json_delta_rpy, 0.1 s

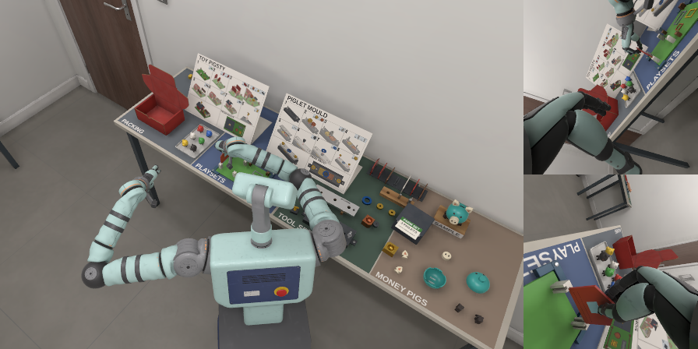R 665 114 92, 39 -20 -90, 58 81 8, 0, tips 13 34 105, 18 45 105, 4 45 105. L 461 402 169, 40 14 -91, -85 44 -30, 81, tips 13 10 103, 18 -89 104, 3 -90 105. Base. Camera -479 71 1420, 60 -7 -80, -8 -100 2

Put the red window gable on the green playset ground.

{"right": {"position": {"x": -0.2, "y": 1.1, "z": -0.9}}}
